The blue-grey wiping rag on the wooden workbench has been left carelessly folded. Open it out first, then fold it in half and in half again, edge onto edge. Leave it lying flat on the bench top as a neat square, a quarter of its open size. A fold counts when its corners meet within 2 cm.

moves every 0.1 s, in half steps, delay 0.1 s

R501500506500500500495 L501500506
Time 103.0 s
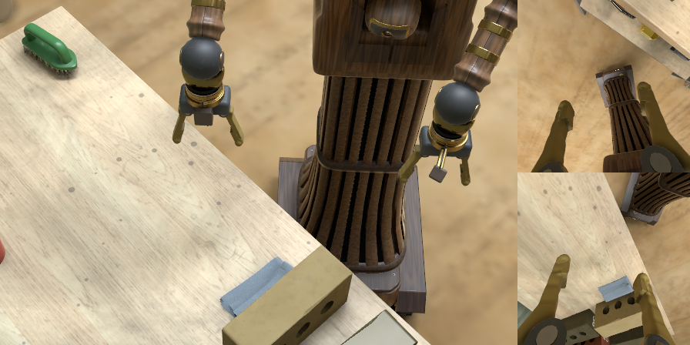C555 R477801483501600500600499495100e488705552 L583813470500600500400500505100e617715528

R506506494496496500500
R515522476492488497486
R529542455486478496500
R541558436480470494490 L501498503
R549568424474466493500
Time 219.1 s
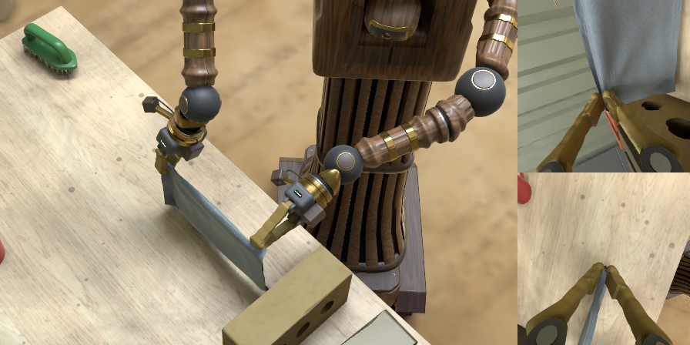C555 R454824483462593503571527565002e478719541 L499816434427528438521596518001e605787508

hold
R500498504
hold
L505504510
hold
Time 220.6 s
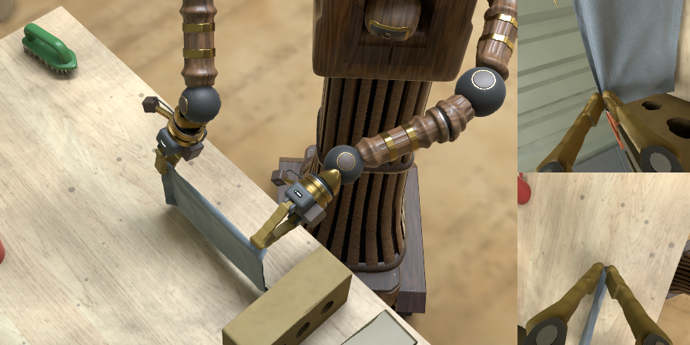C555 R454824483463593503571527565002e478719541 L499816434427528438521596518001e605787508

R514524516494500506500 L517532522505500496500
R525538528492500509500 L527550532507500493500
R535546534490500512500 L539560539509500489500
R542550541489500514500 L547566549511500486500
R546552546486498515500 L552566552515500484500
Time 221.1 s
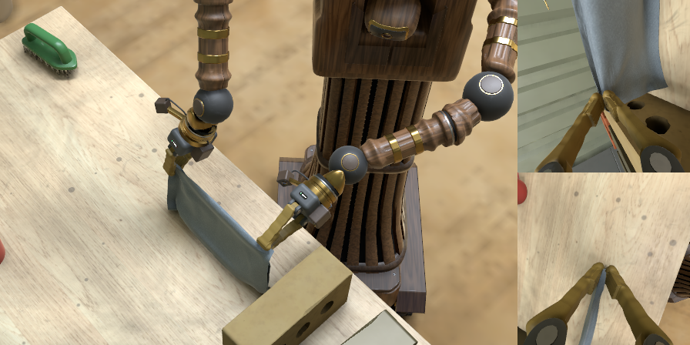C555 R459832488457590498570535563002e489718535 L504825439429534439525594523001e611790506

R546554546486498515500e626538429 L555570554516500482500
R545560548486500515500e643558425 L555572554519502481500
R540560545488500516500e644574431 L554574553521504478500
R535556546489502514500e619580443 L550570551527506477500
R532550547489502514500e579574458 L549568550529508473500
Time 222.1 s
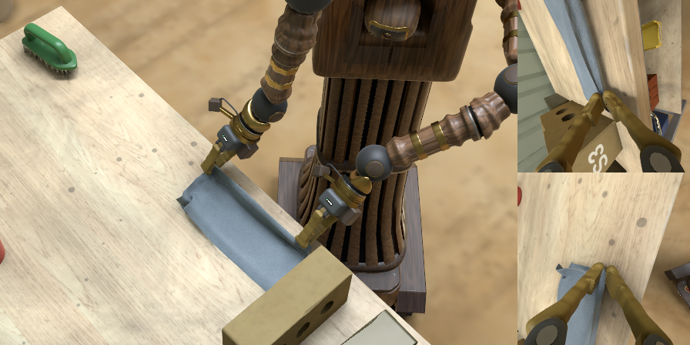C555 R475852502441579483561557555002e522733519 L523851456440571463553570549001e621776503

R510510518497500505500e507526485 L518512531514508493500
Re505520489
R499502509
hold
hold
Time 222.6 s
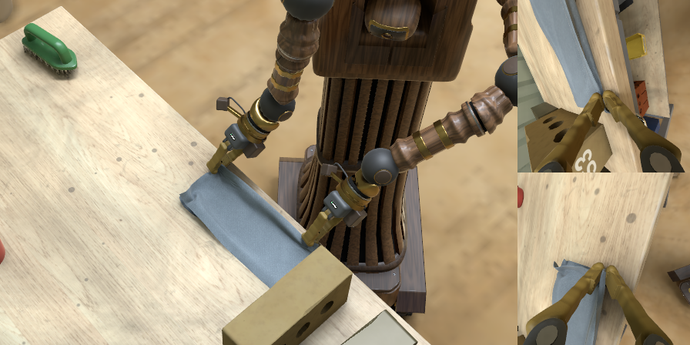C555 R476853503439577482559560554002e521735518 L525852458441575470557565551001e620773503

hold
hold
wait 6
R501496510500500500512 L506494513498500499513
R501492513500502500518 L508492517498500499519
R508492517 L513490520
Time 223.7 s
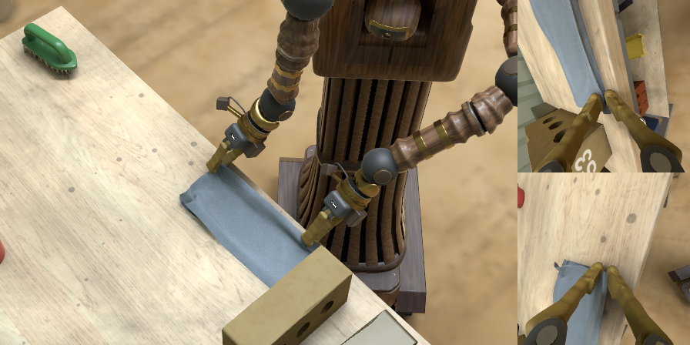C555 R476852503438577481559561553015e521734518 L525851458441575470557565550017e620773503

R517496525503500499500e506504499 L520496527
R524492530503498499500e497498501 L528492534502498501500e515498498
R528482534503498499505e501490506 L532484539502498501504
R526464533 L530466538
R522450528 L527454536
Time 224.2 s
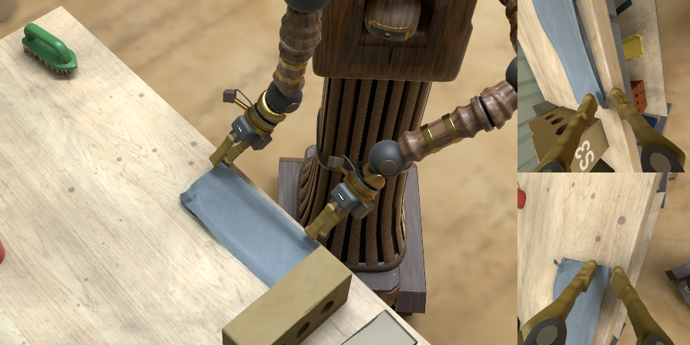C555 R481849507439577482559560554024e521730521 L530848462441575470556565551024e626769502

R512454515504492498500 L516458531504494500500
R503468499507484497500 L503474525510486504500
R491480487513474494500 L489488524515476507500
R488484478516466494503 L483494523520470510503
R488482474517462492503 L480494523521466511500
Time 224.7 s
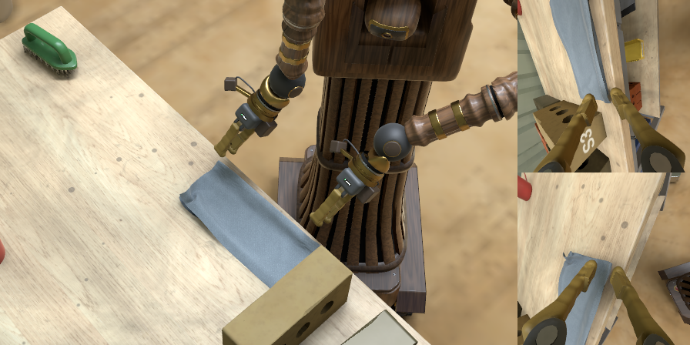C555 R482842506444580479553554565025e521722527 L530842466441574468547563561026e628766502

R487482473517460492500 L479494525523466512500
R487482473517458492500 L478494524522466514500
R487482473519458493500 L476492523522466514500
R487484473519460493500 L479492522522466514500
R489484472517460492500 L479492522523466512500
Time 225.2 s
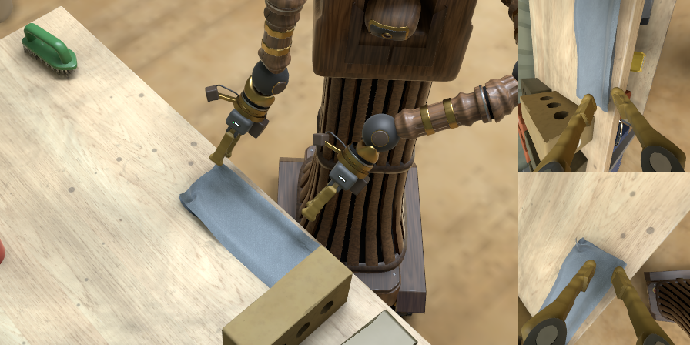C555 R480838499456586475533542585027e515716532 L525841469442574466523555580027e626770502

R491486470517460492500 L480494520523464512500
R489486469517458492500 L480494520523464512503
R489486469517458492500 L480496520520466513500e477534502
R489486469517458492503 L480494520520468513500e482534503
R490488467517460492500 L480496520519470512500
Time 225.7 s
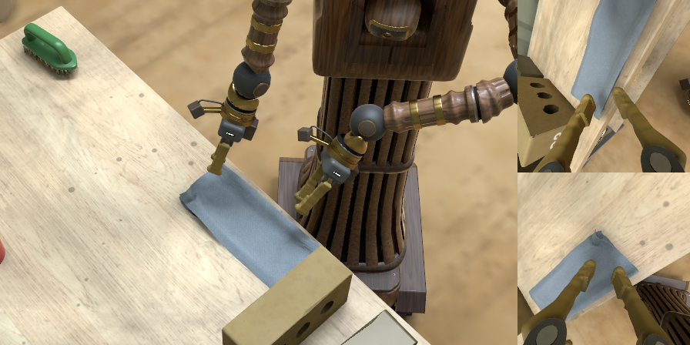C555 R478835491470592475508529595029e513714534 L520839472444574463497542591030e623774502

R490490467519460493500 L479498518519472512500
R491490466519460493500 L479498518520472510500
R491490466519460493500 L481498519520472510500
R491492466517460492500 L481498519517472511500
R491492466517460492500e502546456 L481500519517472511500
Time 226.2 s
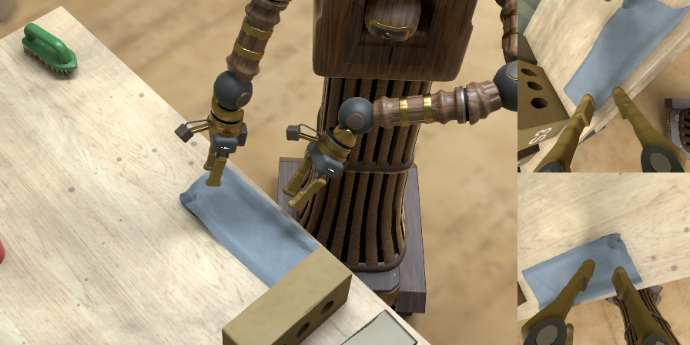C555 R477833483482596480480516597030e514716531 L516839475446575462474528592030e619778503

R491492466517460492500e504552453 L481500519517472511500
R490492463517458492500e508558450 L480500516520472510500
R492492464517458492500e505562448 L482500517520472510500
R492492464517460492503e503566447 L481500519519472512503
R491492466517460492500e500570448 L481498519517472511500
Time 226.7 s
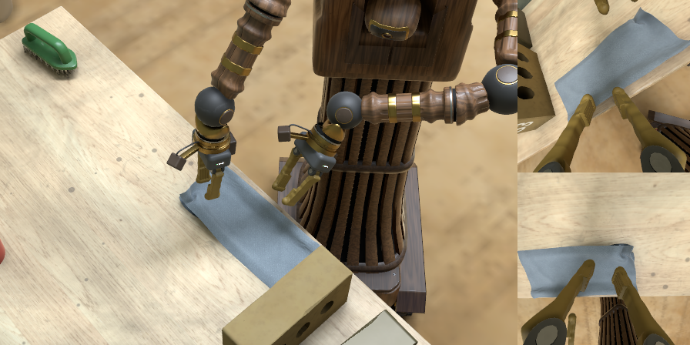C555 R475832475492599490453506588031e514722526 L512839477447576461454513588032e614781504

R493492467517460492500e496574447 L482500517517472511500
R495494471514464493500e490570453 L483500515516476508500
R495494478512470493500e489564457 L487500513515480507500
R496496488e491554466
L496498510503494502500
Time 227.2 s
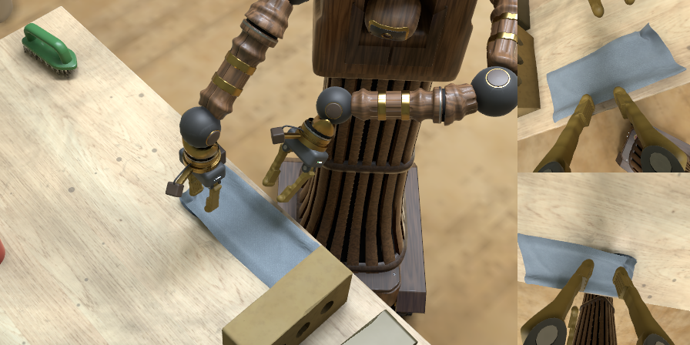C555 R474831468499600499433500575033e514730520 L508839479449577461440501580033e611784505

hold
R501498503500500500500
hold
hold
hold
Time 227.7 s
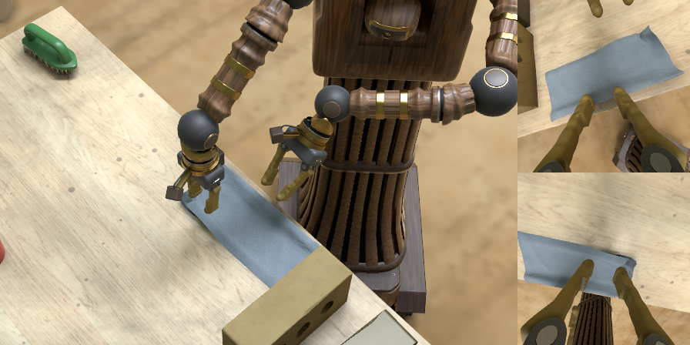C555 R474831468499600500433500574033e514730520 L508839480449577461439500579033e610784505

hold
hold
L501500506
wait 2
R518508505498500499511 L517504504499502502500
R540518509498500499531 L532506502499504502500
R567532510 L553512498498508503500e561520489
R582540512500500500532 L568514498497510505500e571522489
R590548512 L575518498497510505500e586524491
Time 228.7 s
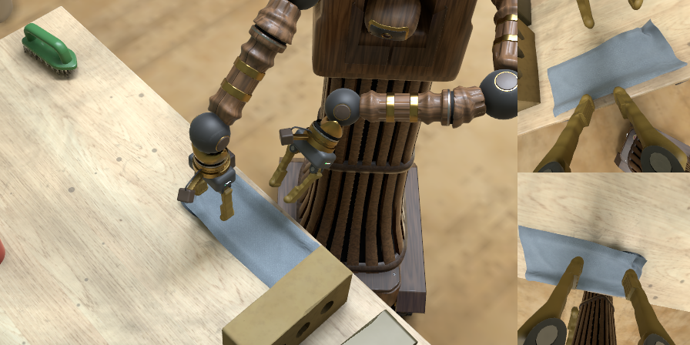C555 R482835469499600499433500574074e520731520 L515841479446575462442500581033e619786504

R587552516500500500511 L579520496497510505500
R571558515 L579524496497512505500
R553564517 L577528495497512505500
R531560515 L567526495497512505500
R517552514 L553524498498510503500
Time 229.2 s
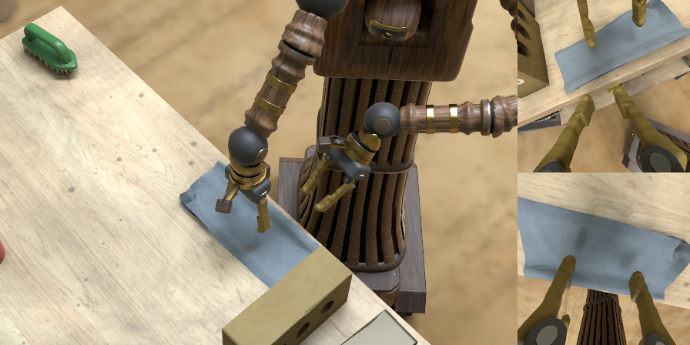C555 R496848471499600500433500574085e527736518 L531845477440572464449500586033e637789503

R508538510 L533516500
R504528509
R500518504 L505502503500500500500
R500514504
L500500507
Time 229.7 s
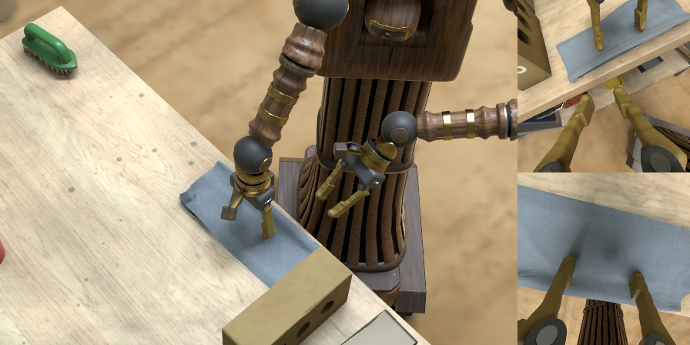C555 R497854472499600499433500574086e527740516 L535847476438571465451500587033e642790504

R500506504
hold
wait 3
L498502503
hold
hold
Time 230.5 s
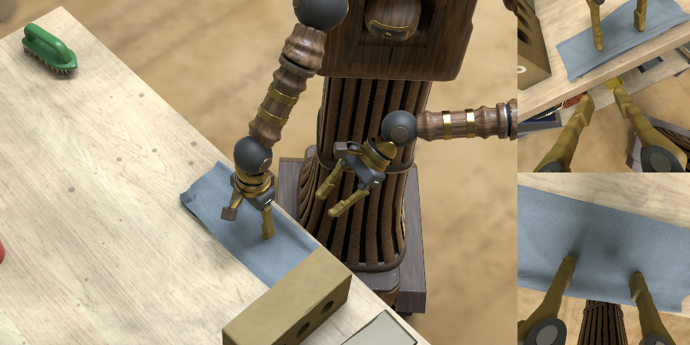C555 R497854472499600499433500574086e527740516 L535848476438571465451500587033e642790504

hold
R498506503500498500500
R490504501500490500500
R479504496500482500500
R466502490500472500500
R456502486500464500500
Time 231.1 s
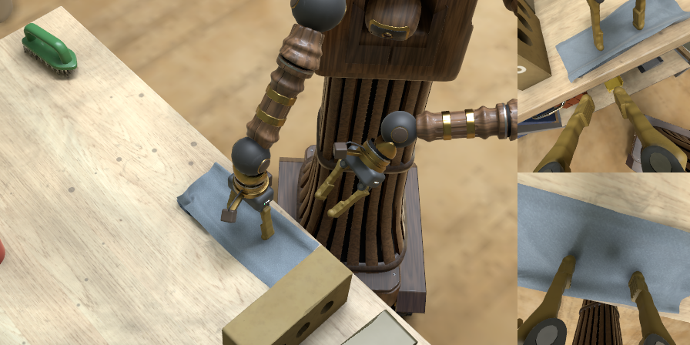C555 R495854471499600499427500568086e524740516 L535848476438571465451500587033e642790504

R456502484500458500500
R456502484500456500500
R459502483499454502500
R461502482499454502500
R464502482499456502500
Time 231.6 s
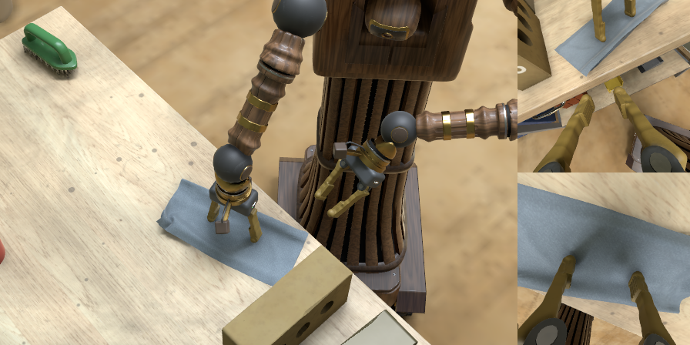C555 R487854466499600499409500542086e516742514 L535848476438571465451500587033e642790504

R466502483500456500500
R466502483502456501500
R468502484502454501500
R474502486499454502500
R477502488499456502500
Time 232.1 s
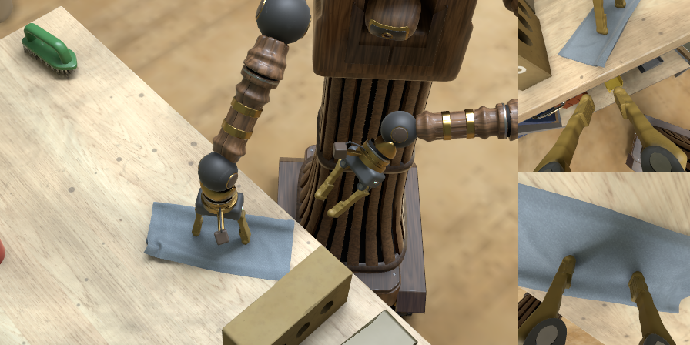C555 R481854462500600500401500511086e510745513 L535848476438571465451500587033e642790504

R479502492499456502500
R479504492501456503500
R481504493502454501500
R483502494502454501500
R484504495499456502500
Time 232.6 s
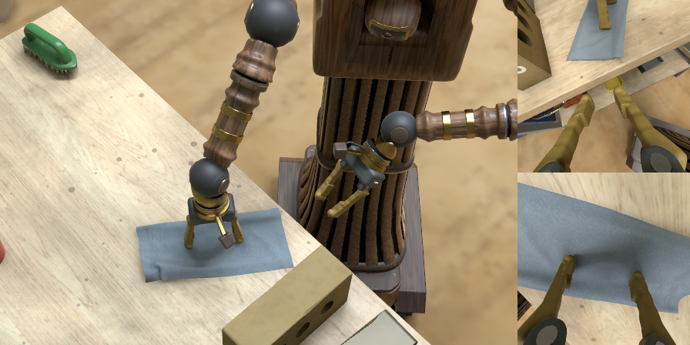C555 R478854459500600500402500479086e505747513 L535848476438571465451500587033e642790504

R486504496499458502500
R491502499499470502500
hold
hold
hold
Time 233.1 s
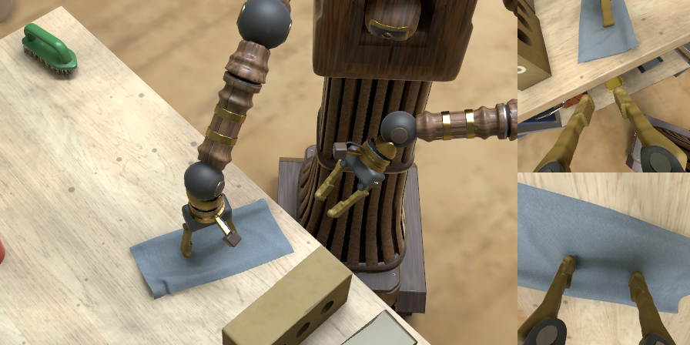C555 R476854457500600499408500461086e503747513 L535848476438571465451500587033e642790504

hold
R496504507501490503500
R493504507502476501500
R493504507502464501500
R493504507502458501500
R496502507501454503500
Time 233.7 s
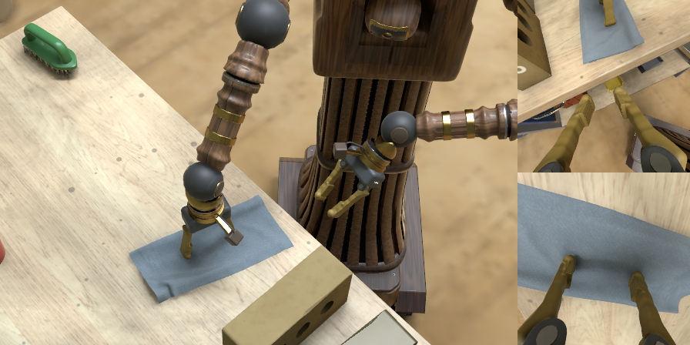C555 R475854458500600500414500449086e501748513 L535848476438571465451500587033e642790504

R498502506501454503500
R498504506499454502500
R500504507500454500500
R500504507500454500500
R500504507500454500500
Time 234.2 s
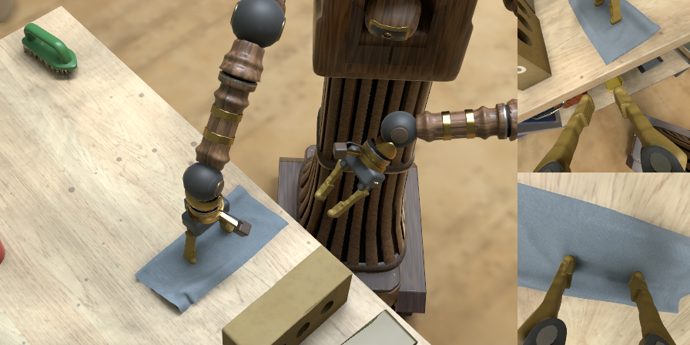C555 R475854458500600500435500424086e499747513 L535848476438571465451500587033e642790504

R500502507499454502500
R502502508499456502500
R503504507501454503500
R505504508502454501500
R504504509502454501500
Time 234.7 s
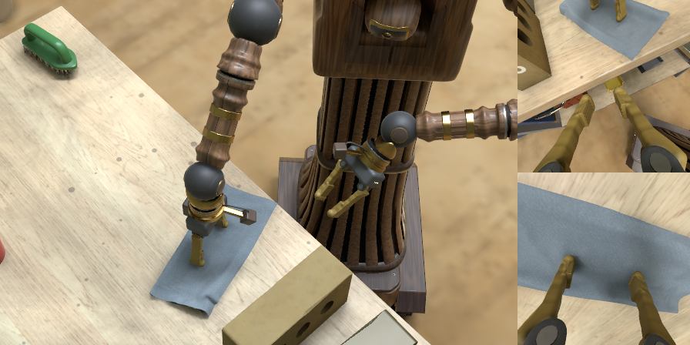C555 R476854458499600500462500408086e499747513 L535848476438571465451500587033e642790504

R507504512500454500500
R512504515500454500500
R515504517500454500500
R519504519500454500500
R522504521500454500500
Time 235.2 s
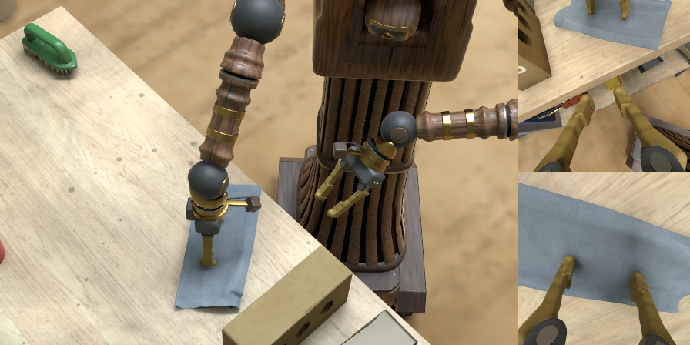C555 R478854459499600500493500400085e500745514 L535848476438571465451500587033e642790504

R525504523500454500500
R529504526500456500500
R530504527500456500500
R531504529500454500500
R537504531500452500500
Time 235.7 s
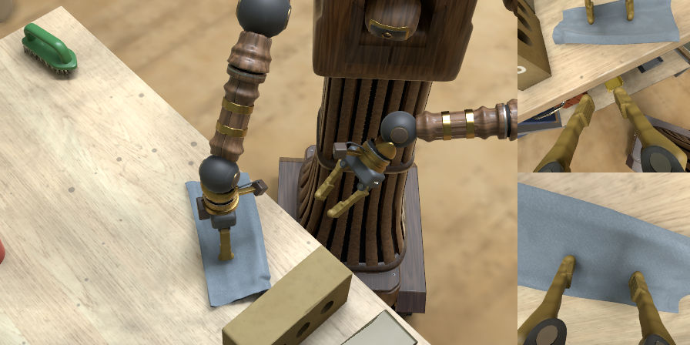C555 R483854463499600500525500403085e503741515 L535848476438571465451500587033e642790504

R542504534502450501500
R546504539502452501500
R550504544501454498500
R554504549501460498500
R556504553503468499500
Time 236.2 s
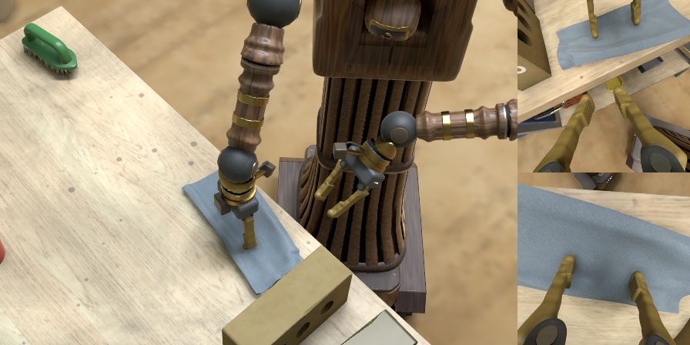C555 R492854469499600499556500417086e508736517 L535848476438571465451500587033e642790504

R555504554502476501500
R552506552502484501500
R540506542501490498500
R524506530
R511506516503498499500
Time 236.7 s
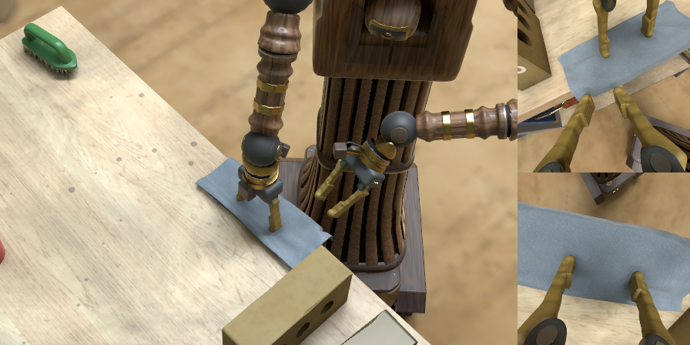C555 R502854478499600499567500426086e513732519 L535848476438571465451500587033e642790504

hold
hold
hold
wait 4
R507504512
R514504519503502499500
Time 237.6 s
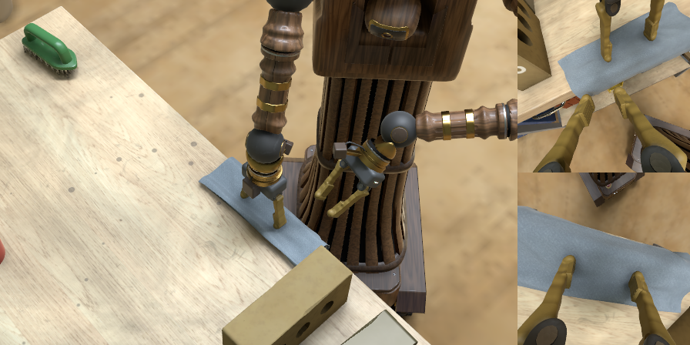C555 R503854478499600499568500426086e513732519 L535848476438571465451500587033e642790504

R518504524
R520504525
R516504520501500498500
hold
hold
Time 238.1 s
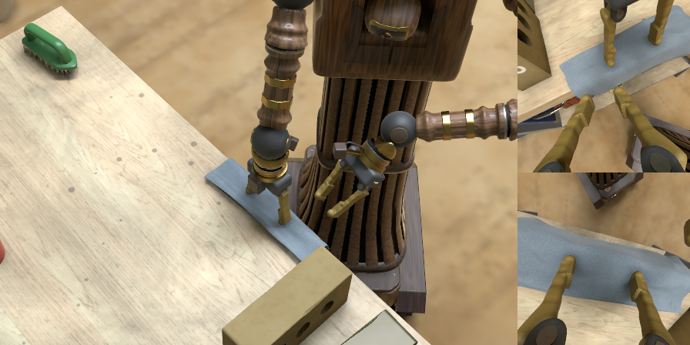C555 R506854481500600500567500426086e515731520 L535848476438571465451500587033e642790504

hold
hold
hold
hold
hold
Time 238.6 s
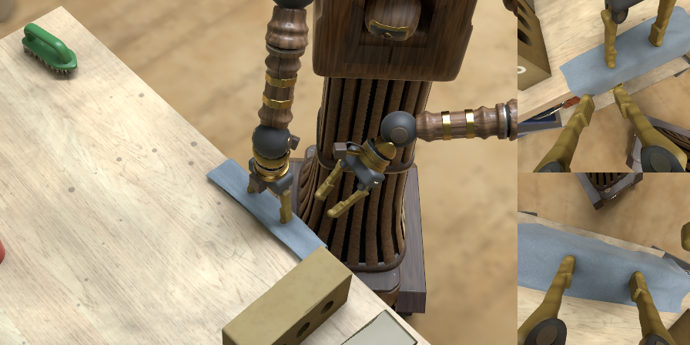C555 R507854481500600500567500426086e515731520 L535848476438571465451500587033e642790504

hold
hold
hold
hold
hold
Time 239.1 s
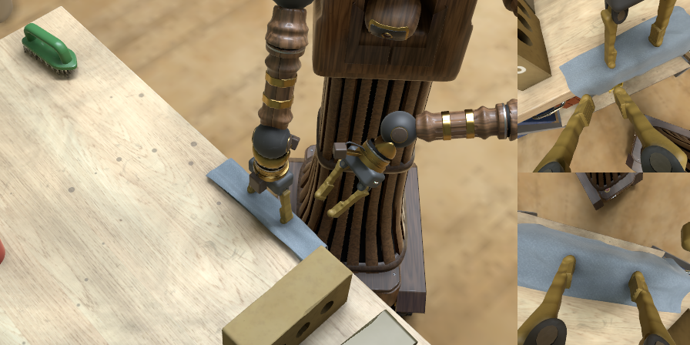C555 R507854481500600500567500426086e515731520 L535848476438571465451500587033e642790504

hold
hold
hold
hold
hold
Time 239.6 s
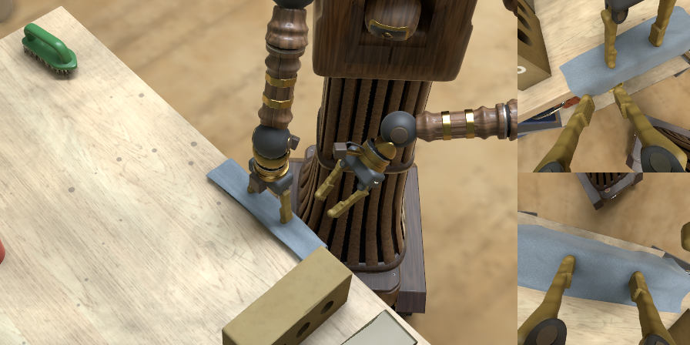C555 R507854481500600500567500426086e515731520 L535848476438571465451500587033e642790504

hold
hold
R494504501
R487504494
R476504485
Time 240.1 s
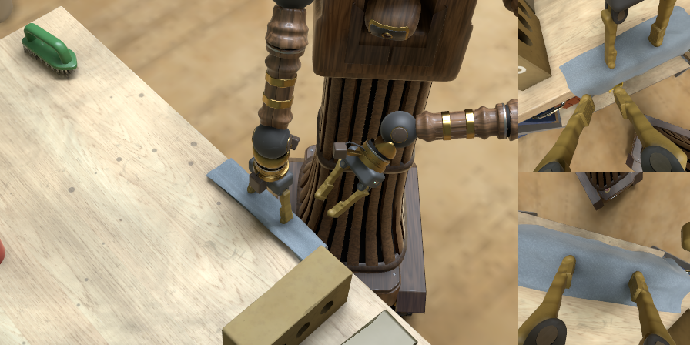C555 R506854481500600500567500426086e514731520 L535848476438571465451500587033e642790504

R467504477
R460504470
R457504468
R453504465
R453504465
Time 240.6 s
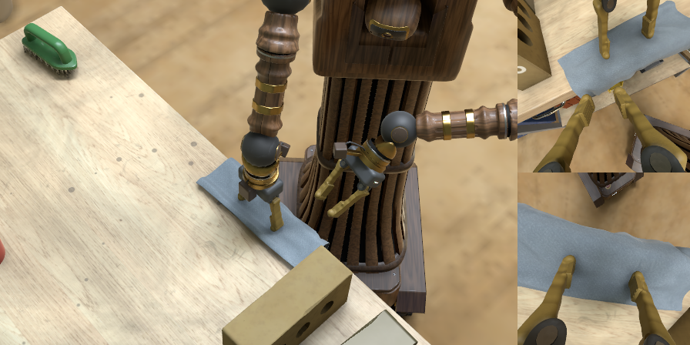C555 R500854475501600501567500426086e510734518 L535848476438571465451500587033e642790504

R455504466
R458504469
R471504479
R482504491
hold
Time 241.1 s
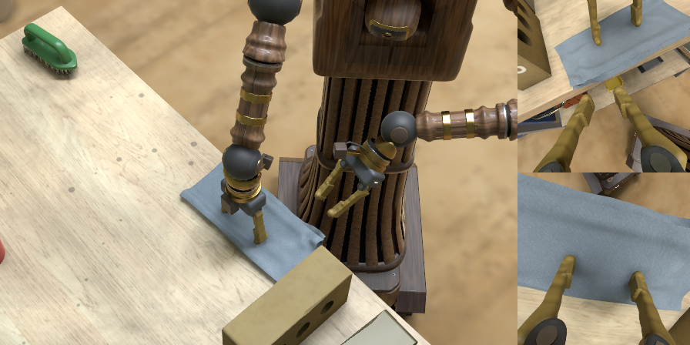C555 R493854469501600501567500426086e507737516 L535848476438571465451500587033e642790504

hold
hold
R497496505502500501500e512532484 L480494509501496498500
R496486502502500501490e520526487 L457488511501492498497
R492478497500498500490e520524487 L430484512502486497500
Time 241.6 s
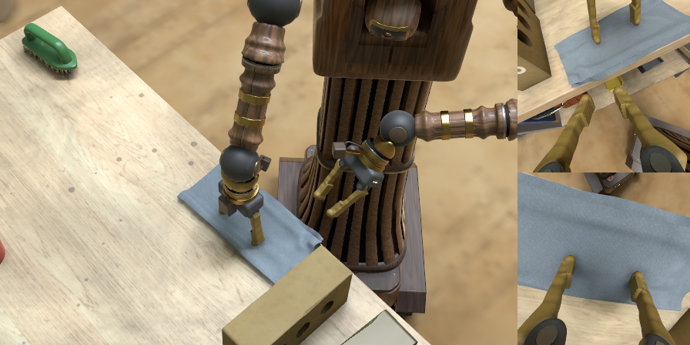C555 R492854468500600501567501426084e508738516 L532847477439571464449500586032e639790504

R487470491499498502460e519524489 L412484515500482496496
R479470484499496502465e515532484 L400486515502480494500
R474476478500494500462e510542480 L396492514503480495500
R475488477 L404504512502482497500
R480498483500496500500 L417516511502484497500e398522530
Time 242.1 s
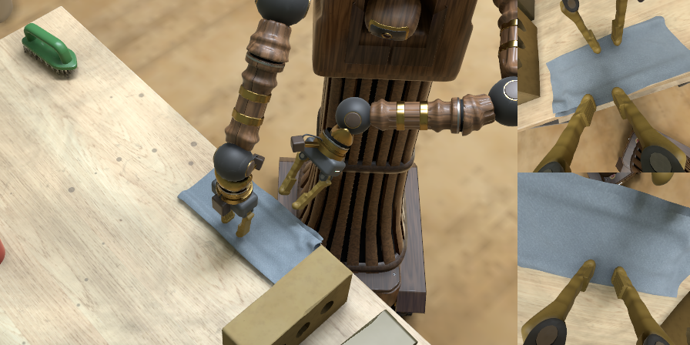C555 R488849464500600501569501428027e511738516 L512845478447574458438500579028e616790505

R488508492 L438522508501488498500
R496512500 L458522506
L478516505
R501504503
hold
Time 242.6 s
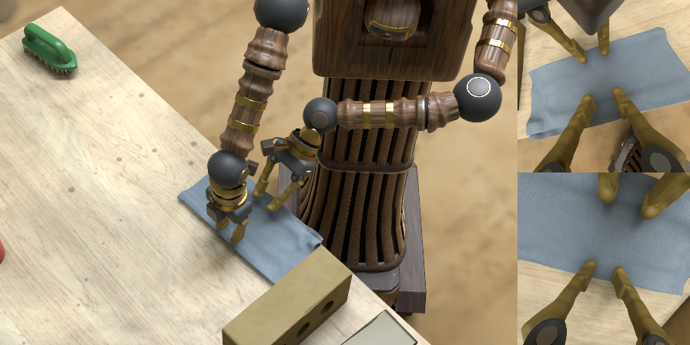C555 R486851463500600501570501429027e510740515 L503849479450574456434500575028e605793509

hold
L501500506
R500498504
hold
hold
L504498505
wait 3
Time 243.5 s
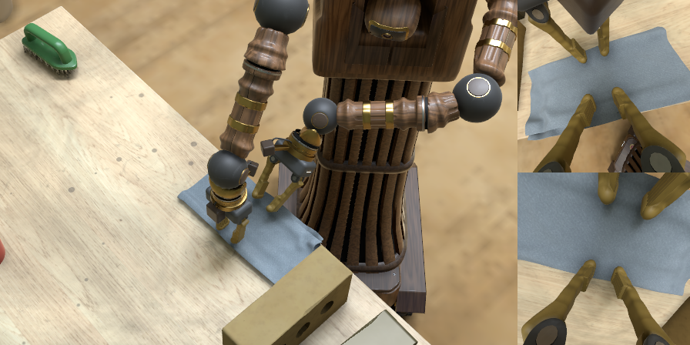C555 R486851463500600501570501429027e510740515 L503849479450574456434500575028e605793509

R500508504 L501506506
R500516504 L501514506
R500522504 L501520506
R500520504 L502520504
hold
hold
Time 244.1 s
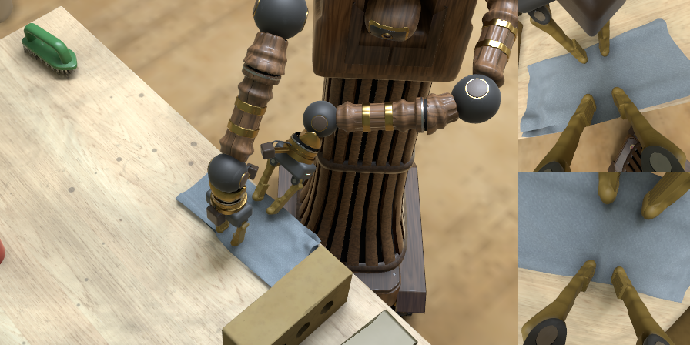C555 R486854463500600501570501429027e510743514 L503852479450574456434500575028e605795510

hold
R500506504498500499500 L501504503
R500506504497500498500 L501506503499500497500
hold
hold
L502506504
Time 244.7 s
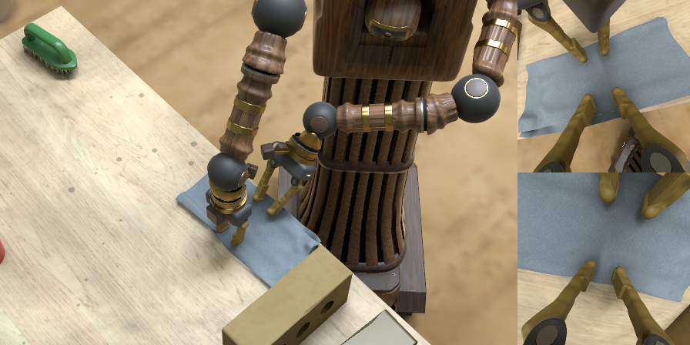C555 R486854463500600499570499429027e509742514 L503852479450574455434501575028e604795510

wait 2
R500508504499502497490 L502508504499500497490
R500508504499502497490 L502508504499500497490
R501510503499502497490 L501510503499500497490
R501510503498500499491 L502510501500500500491
R501510503500500500493 L503510502500500500493
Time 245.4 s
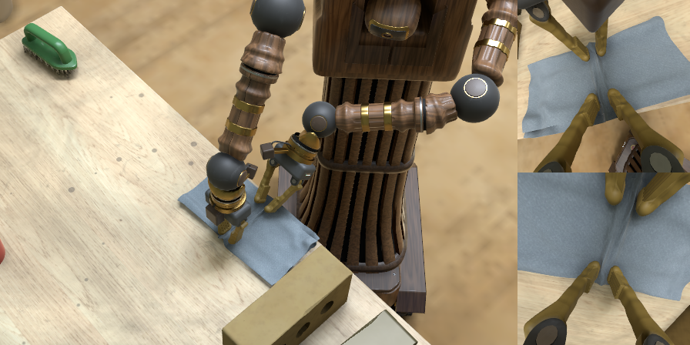C555 R486854463501600499570499428010e508742514 L503852479450574455434501575010e604795510

R501508503 L503508502501500498495
hold
R500504504 L502504504
R500492504 L502492504501498498500
R501478503 L502478504
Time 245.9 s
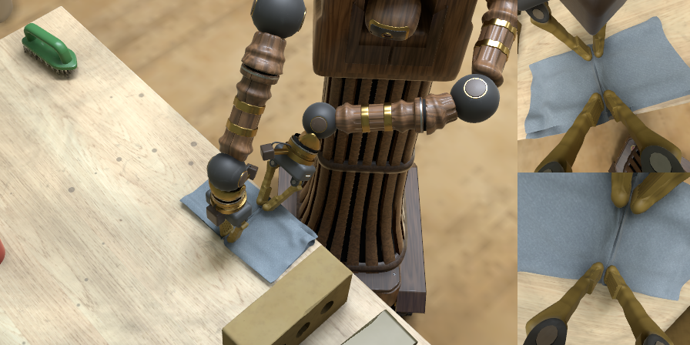C555 R486854463500600499570499428004e509742514 L503852479450574455434501575002e604795510

R499460502 L502460504e499488497
R501444503500500500495 L501444503
R502428501 L502426501
R501416498502500501500 L499414497
R503406495 L502404494e504454490
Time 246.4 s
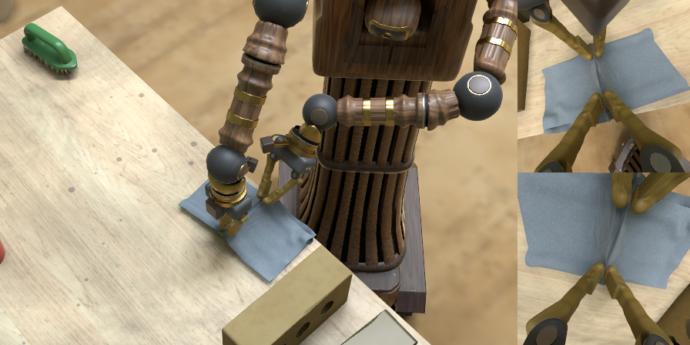C555 R486845462501600500570499429002e511735517 L503843478450574455433501575002e605788508

R506402494 L504400493e505458492
R509402489 L509400487
R514404483 L513402480
R522412469498500499500e522520488 L522412469500502500500
R534424458495500497500e517532480 L534424458
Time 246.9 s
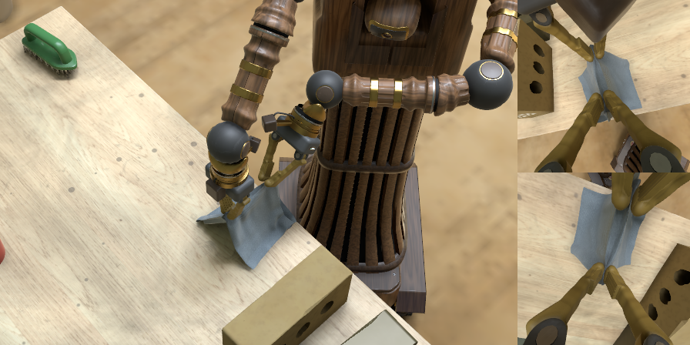C555 R488825459500600500570500428002e515727522 L505822475450574455434501575002e608777506

R547450445489502491500e507544471 L547448445500504500500
R555472436484504485500e491554466 L556472434500504500500
R559492433481506481500e483562460 L560490429500504500500
R559502433480506480500 L561502430500504500500
R556508438479504482500 L557508437
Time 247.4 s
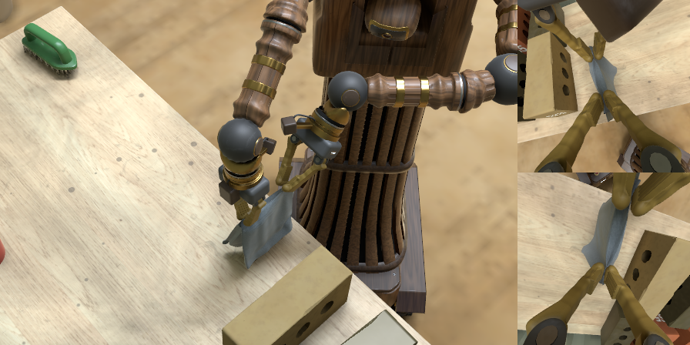C555 R498817446508599492568489427002e517730520 L515814461449575457436500576002e618774503

R551512447479502482500 L553512446
R542512456480500483500 L543514459e515526498
R532510468484500485500 L535512468e507530500
R522506481 L521508482e499524502
hold
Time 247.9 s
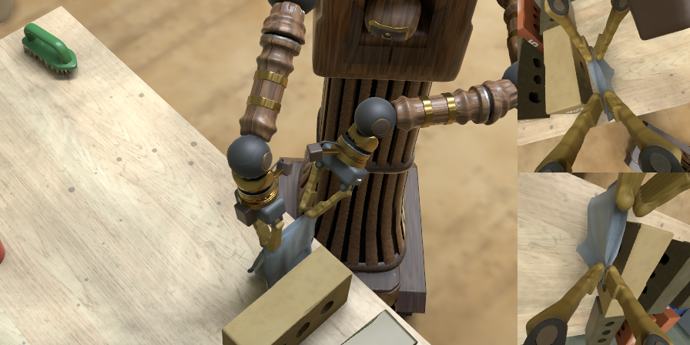C555 R507819435519596479565472429002e514734518 L524817450449574457436500577002e624777502

hold
hold
hold
L501498506
hold
